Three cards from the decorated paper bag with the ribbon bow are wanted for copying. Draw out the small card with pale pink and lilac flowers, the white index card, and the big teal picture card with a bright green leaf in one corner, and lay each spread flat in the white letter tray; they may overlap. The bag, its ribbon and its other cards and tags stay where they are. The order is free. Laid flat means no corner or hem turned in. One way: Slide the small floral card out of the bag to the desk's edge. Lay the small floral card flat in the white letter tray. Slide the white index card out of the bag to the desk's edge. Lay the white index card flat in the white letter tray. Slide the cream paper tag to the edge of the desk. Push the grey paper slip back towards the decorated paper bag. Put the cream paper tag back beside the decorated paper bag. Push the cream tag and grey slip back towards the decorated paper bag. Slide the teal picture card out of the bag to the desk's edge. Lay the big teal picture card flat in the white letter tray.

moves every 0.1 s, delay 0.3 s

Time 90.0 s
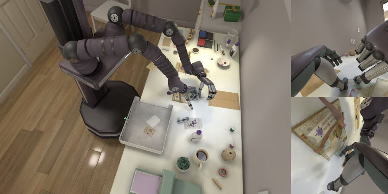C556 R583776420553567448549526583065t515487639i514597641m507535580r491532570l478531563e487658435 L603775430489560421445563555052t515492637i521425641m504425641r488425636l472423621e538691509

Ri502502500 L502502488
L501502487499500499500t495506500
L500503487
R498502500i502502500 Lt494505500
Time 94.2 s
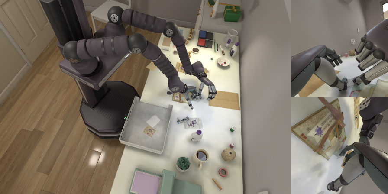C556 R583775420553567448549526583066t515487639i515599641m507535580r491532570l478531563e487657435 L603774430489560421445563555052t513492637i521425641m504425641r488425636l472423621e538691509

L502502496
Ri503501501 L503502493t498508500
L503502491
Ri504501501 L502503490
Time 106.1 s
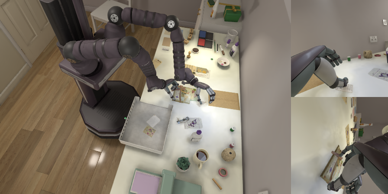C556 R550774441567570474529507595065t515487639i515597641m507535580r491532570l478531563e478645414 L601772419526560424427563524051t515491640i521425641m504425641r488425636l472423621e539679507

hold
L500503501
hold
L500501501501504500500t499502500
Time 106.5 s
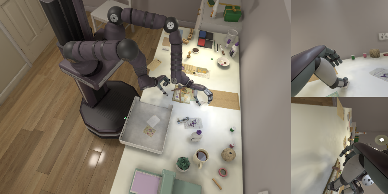C556 R539774450571569484522500598065t515487639i515597641m507535580r491532570l478531563e477646411 L600774419537560429424563514050t515490640i521425641m504425641r488425636l472423621e538681504

L500501502501511500500t498503500
L501501504500517500500
L501500506500521500500t497504500
L501500507500522500500t497505500
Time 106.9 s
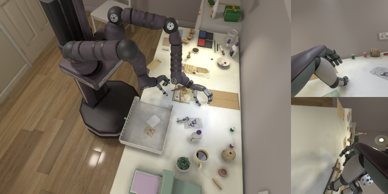C556 R539774450571569484522500598065t515487639i515597641m507535580r491532570l478531563e477646411 L600775419537560429424563514048t516488639i521425641m504425641r488425636l472423621e538681504

L501500507500523500500
R504500499 L502501507500523500500t497505501
R512500497 L502501506500523500500
R519501495 L502502506501523500500
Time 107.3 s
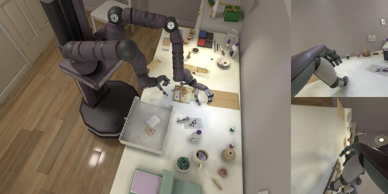C556 R539774450570569484522500598065t515487639i515597641m507535580r491532570l478531563e477646411 L599775420521560423428563530049t516489639i521425641m504425641r488425636l472423621e539682508

R523501494 L502502505501523500500t496505500
R524501494 L500502505501520500500
R525501494 Lt495506499
R525501493 L498502502
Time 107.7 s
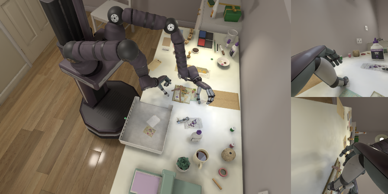C556 R541774450571569484522500598065t515487639i515597641m507535580r491532570l478531563e477647411 L600775421503559420437564544049t516489640i521425641m504425641r488425636l472423621e539687511

R525501493 Lt496507500
R520500495 Lt496507500
R512500497 Lt496508500
hold
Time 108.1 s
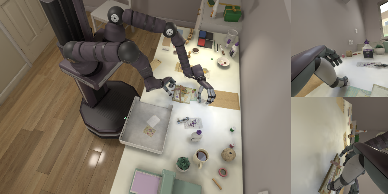C556 R550775447570569484522500598065t515487639i515597641m507535580r491532570l478531563e478649410 L599775422487560421447563556049t515489639i521425641m504425641r488425636l472423621e538693510

R501499499 Lt496507500
hold
Lt497506499
Lt497505499
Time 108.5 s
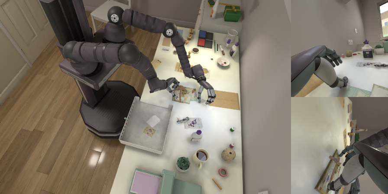C556 R556775446570569484522500598065t515487639i515597641m507535580r491532570l478531563e479651409 L599775422487560421447563556049t515489639i521425641m504425641r488425636l472423621e538693510

Lt497506499
Lt497508500
Lt496509500
Lt496510500
Lt496511500
Lt497508499
Lt497508499
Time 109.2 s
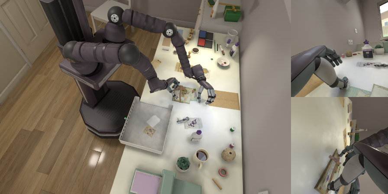C556 R556775446570569484522500598065t515487639i515597641m507535580r491532570l478531563e479651409 L599775422487560421447563557050t515490638i521425641m504425641r488425636l472423621e538694510

Lt497509499
hold
Lt497510499
Lt496510499
Lt497509500
hold
Lt497508500
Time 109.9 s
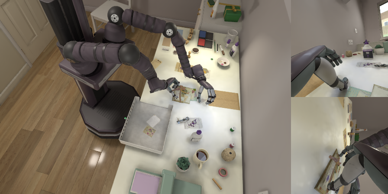C556 R556775446570569484522500598065t515487639i515597641m507535580r491532570l478531563e479651409 L600774422487560421447563556052t515492637i521425641m504425641r488425636l472423621e538693510

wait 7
Le500507508
Le500511517
Le500515524
Le499518525
Le498520523
